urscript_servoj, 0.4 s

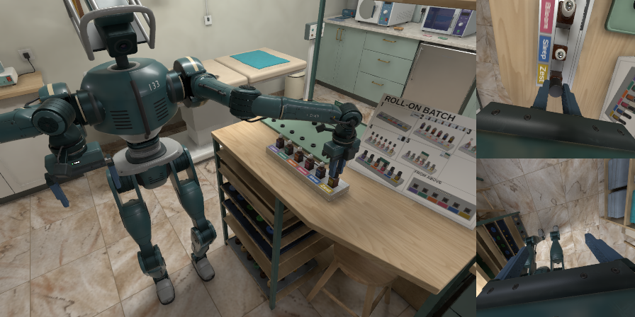R joints 112 54 -91 120 -70 98 -112, 366 -200 232, 0 0 -100, 0 -100 0, 110. L joints 96 1 104 58 77 81 118, 531 499 95, 0 0 -100, 7 100 0, 24. Torso joints 443. Base. Camera 981 -122 685, -70 39 -60, 51 86 -4
servoj([1.9609, 0.9344, -1.5966, 2.0942, -1.2240, 1.7019, -1.9615]) # right
rq_move(0) # right
servoj([1.6727, 0.0257, 1.8162, 1.0193, 1.3492, 1.4154, 2.0569]) # left
rq_move(200) # left
set_torso([0.443])
set_base([0.000, 0.000, 0.0000])

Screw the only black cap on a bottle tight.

servoj([1.9632, 0.9321, -1.5952, 2.0922, -1.2212, 1.7042, -1.9607]) # right
servoj([1.7070, 0.0354, 1.8792, 1.0237, 1.2869, 1.3791, 1.1611]) # left
rq_move(255) # left
set_torso([0.442])
set_base([0.000, 0.000, 0.0001])
